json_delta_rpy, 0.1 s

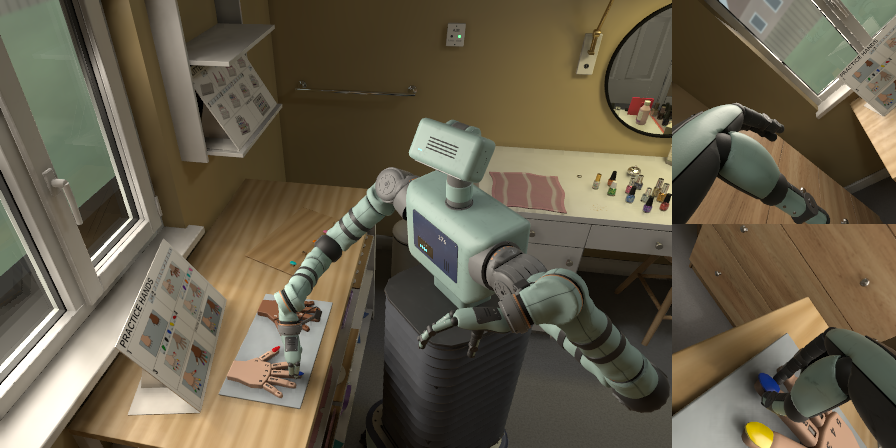R 496 -49 809, 1 -1 -100, 46 89 0, 4, tips 13 27 104, 13 50 105, 5 37 58. L 355 364 1250, 38 -18 -91, -82 38 -42, 81, tips 13 10 103, 18 -89 104, 3 -90 105. Base. Camera 783 802 1930, -37 -73 -58, -88 47 -3

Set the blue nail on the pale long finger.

{"right": {"grip": 0.07, "thumb": {"thumb_x": -0.2, "thumb_y": -1.5, "thumb_z": 0.0}, "index": {"index_x": 0.0, "index_y": 1.2, "index_z": 0.0}}}
